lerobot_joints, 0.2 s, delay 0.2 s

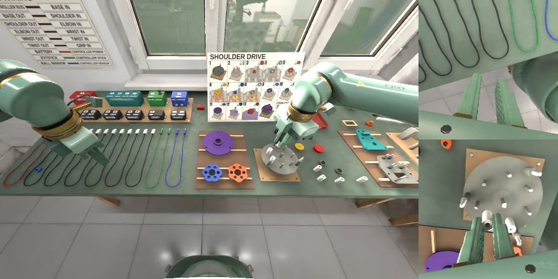R joints 105 53 -93 111 -125 105 95, 507 -245 118, 0 0 -100, -94 -34 0, 13. L joints 106 73 -86 130 -125 114 -11, 416 304 158, 0 0 -100, -52 -85 0, 20. Torso joints 189. Base. Head 0 51. Camera 212 0 495, 63 0 -78, 0 -100 0
{"right_j1.pos": 105.2, "right_j2.pos": 52.9, "right_j3.pos": -93.0, "right_j4.pos": 110.8, "right_j5.pos": -124.7, "right_j6.pos": 105.1, "right_j7.pos": 95.0, "right_grip.pos": 12, "left_j1.pos": 106.4, "left_j2.pos": 72.6, "left_j3.pos": -86.3, "left_j4.pos": 130.3, "left_j5.pos": -124.9, "left_j6.pos": 114.3, "left_j7.pos": -11.5, "left_grip.pos": 18, "t1.pos": 188.8, "forward.pos": 0.0, "left.pos": 0.0, "turn_left.pos": 0.0, "pan.pos": 0.0, "tilt.pos": 51.0}

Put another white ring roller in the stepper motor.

{"right_j1.pos": 105.8, "right_j2.pos": 60.3, "right_j3.pos": -91.8, "right_j4.pos": 123.9, "right_j5.pos": -124.8, "right_j6.pos": 107.6, "right_j7.pos": 99.5, "right_grip.pos": 10, "left_j1.pos": 106.4, "left_j2.pos": 72.6, "left_j3.pos": -86.3, "left_j4.pos": 130.3, "left_j5.pos": -124.9, "left_j6.pos": 114.4, "left_j7.pos": -11.5, "left_grip.pos": 18, "t1.pos": 188.8, "forward.pos": -0.1, "left.pos": 0.2, "turn_left.pos": 0.0, "pan.pos": 0.0, "tilt.pos": 51.0}
